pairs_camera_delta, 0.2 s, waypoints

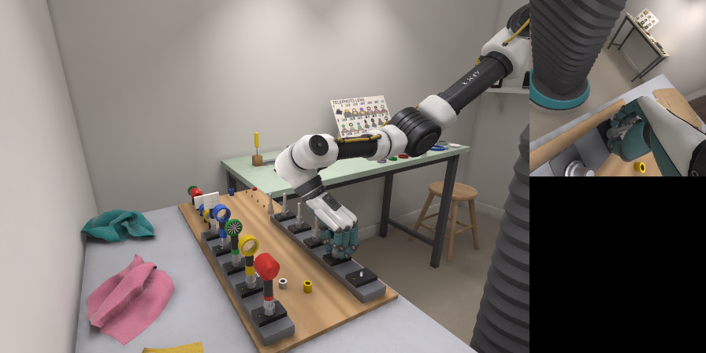R 166 167 695, 4 94 33, 81 17 -57, 18, tips 15 27 124, 24 61 125, 7 60 125, -10 41 66, -22 39 59. Base. Camera 459, -4 -94 -34

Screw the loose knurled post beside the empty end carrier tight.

position x=-1 y=+1 z=+2 rotation rx=+0.6 ry=+16.0 rz=+5.6 grip=-16 thumb thumb_x=+1 thumb_y=+8 thumb_z=-2 index index_x=+0 index_y=-3 index_z=-1 middle middle_x=+0 middle_y=-2 middle_z=-1 ring ring_x=+0 ring_y=+0 ring_z=-2 little little_x=+0 little_y=+0 little_z=-1 | base forward=+0 left=+0 turn_left=+0.0
